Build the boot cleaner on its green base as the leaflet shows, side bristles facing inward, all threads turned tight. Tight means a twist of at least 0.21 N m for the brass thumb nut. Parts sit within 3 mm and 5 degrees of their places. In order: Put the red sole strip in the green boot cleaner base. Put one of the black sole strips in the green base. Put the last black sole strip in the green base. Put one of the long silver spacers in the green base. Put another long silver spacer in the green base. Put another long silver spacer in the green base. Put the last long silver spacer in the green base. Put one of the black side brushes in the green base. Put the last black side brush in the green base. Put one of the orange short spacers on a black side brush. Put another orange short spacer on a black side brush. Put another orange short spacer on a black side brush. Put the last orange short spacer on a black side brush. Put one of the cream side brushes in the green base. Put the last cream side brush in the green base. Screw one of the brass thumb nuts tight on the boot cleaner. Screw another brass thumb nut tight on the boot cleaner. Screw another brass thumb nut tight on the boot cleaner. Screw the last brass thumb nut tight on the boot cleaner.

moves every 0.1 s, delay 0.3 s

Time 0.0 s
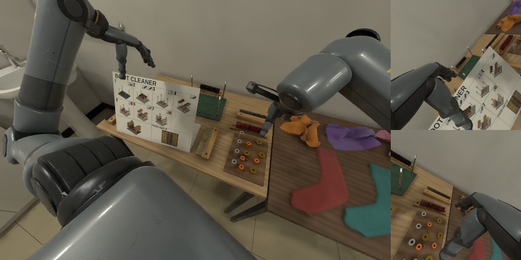C552 R563583321500600500564500577096t517487622i529606624m506607625r482607621e611553242 L450559364500600500435500424096t517513622i529394623m506393625r482393621e397574295 E540551

hold
R500498500 L500498500
R500494500e500494500 L500494500e500494500
R500488500e500488500 L500488500e500488499
R500482499e500482500 L500482499e500482499
R500478499e500478500 L500478499e500479501
R500474500e500476501 L500473500e500476503
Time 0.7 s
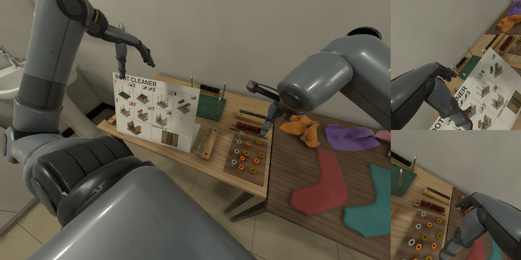C552 R563582321500600500564500577096t517487622i529606624m506607625r482607621e611554242 L449559364500600500435500424096t517513622i529394623m506393625r482393621e397575295 E540551

R501476500e500478500 L500475500e500477502
R500478500e500479500 L500479500e500479500
R500480500e500480500 L500480500e500480500
R500479500e500479500 L500479500e500479501
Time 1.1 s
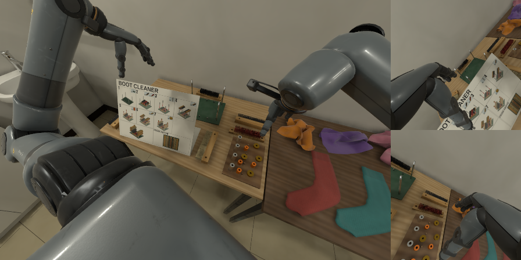C552 R563581321500600500564500577096t517487622i529606624m506607625r482607621e611553242 L450557364500600500435500424096t517513622i529394623m506393625r482393621e398574295 E540551

R500480500e500480500 L500480499e500481500
R500481500e500481500 L500482499e500481499
R500481499e500481500 L500481500e500481500
R500483499e500482499 L500482500e500482500
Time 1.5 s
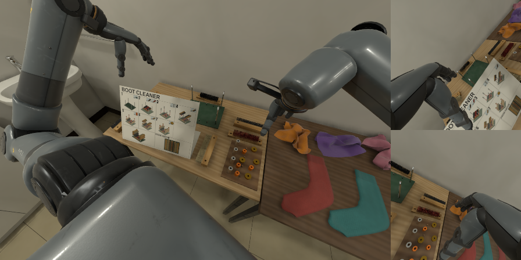C552 R563581321500600500564500577096t517487622i529606624m506607625r482607621e611553242 L449557364500600500435500424096t517513622i529394623m506393625r482393621e398574296 E540551

R500482500e500482500 L500481500e500482500
R500481500e500481500 L500481500e500481500
R500480500e500481500 L500481500e500481500
R500481500e500481500 L500481500e500481500
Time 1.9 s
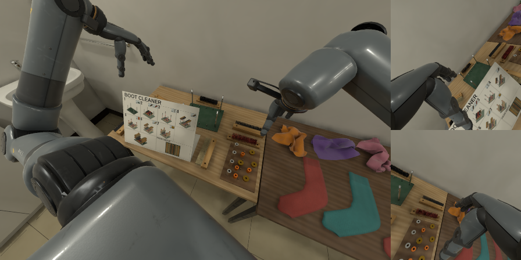C552 R563581321500600500564500577096t517487622i529606624m506607625r482607621e611553242 L449558364500600500435500424096t517513622i529394623m506393625r482393621e398574296 E540551

R500482500e500481500 L500481500e500481499
R500480500e500480500 L501480500e500480499
R500480500e500479499 L501480499e500480499
R500484499e501482499 L500484499e500482497
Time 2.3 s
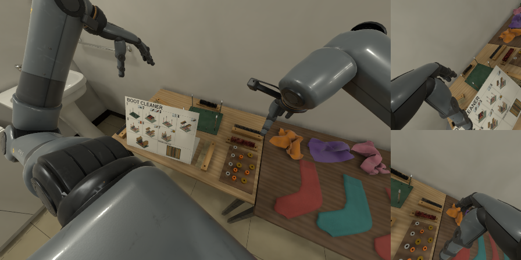C552 R563581321500600500564500577096t517487622i529606624m506607625r482607621e611553242 L449557364500600500435500424096t517513622i529394623m506393625r482393621e398574296 E540551

R500490499e501488499 L500490500e500487498
hold
L500500500
hold
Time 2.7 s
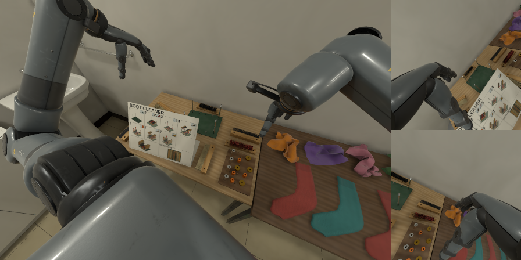C552 R563583321500600500564500577096t517487622i529606624m506607625r482607621e611554242 L450559364500600500435500424096t517513622i529394623m506393625r482393621e398575295 E540551

hold
hold
B500500501
B498500507
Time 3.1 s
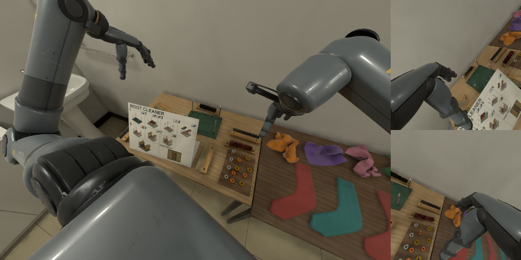C552 R563583321500600500564500577096t517487622i529606624m506607625r482607621e611553242 L450560364500600500435500424096t517513622i529394623m506393625r482393621e398574294 E540551

B495500518
B491500532
L496499498 B488500544
R496499499 B485499554
R497499500 B483499562
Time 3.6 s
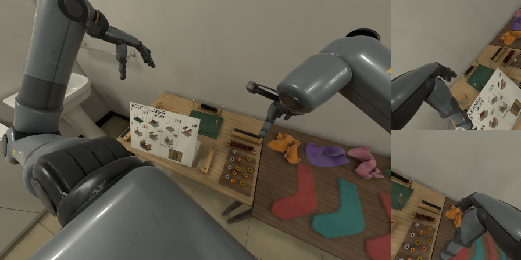C552 R563583321500600500564500577096t517487622i529606623m506607625r482607621e610553242 L449559364500600500435500424096t517513622i529394623m506393625r482393621e397574294 E540551

L498500499 B481499569
B480499573
B479498578
R499499499 B478498579
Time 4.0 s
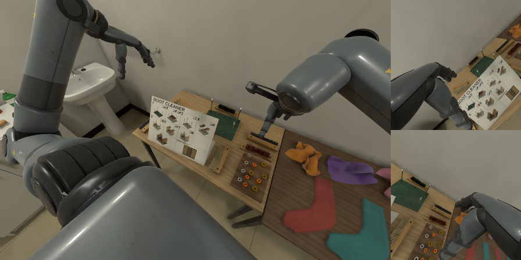C552 R563583321500600500564500577096t517487622i529606624m506607625r482607621e611553242 L449559364500600500435500424096t517513622i529394623m506393625r482393621e398574294 E540551

B478498579
B478498575
B480498571
B482499563
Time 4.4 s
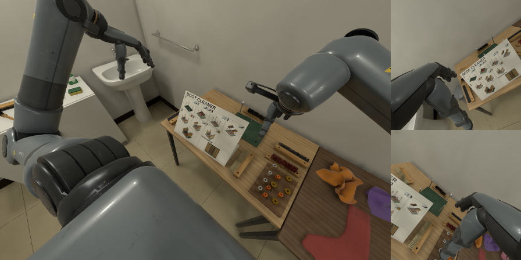C552 R563583321500600500564500577096t517487622i529606624m506607625r482607621e611553242 L449560364500600500435500424096t517513622i529394623m506393625r482393621e397574294 E540551

B484499556
L503499500 B486499547
R502500499 B489499538
B493499526
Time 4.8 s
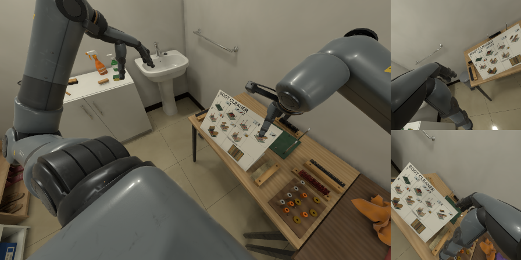C552 R563583321501600500564500577096t517487622i529606624m506607625r482607621e611553242 L449560364501600500435500424096t517513622i529394623m506393625r482393621e398574294 E540551

R502500500 L502500501 B497500513
R504501500 L504500502 B502500506
B510500510
L503500501 B521500522
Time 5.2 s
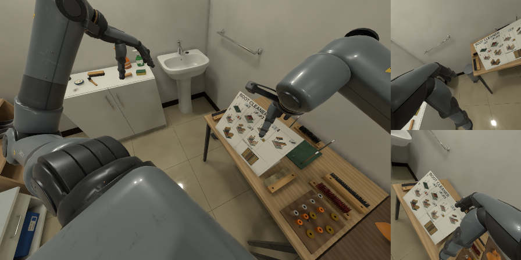C552 R563582321501600500564500577096t517487622i529606624m506607625r482607621e612553242 L449559364501600500435500424096t517513622i529394623m506393625r482393621e398574295 E540551

R501501503 B533501536
L500502504 B544502547
B552502555
R500502504 L500502504 B558503560
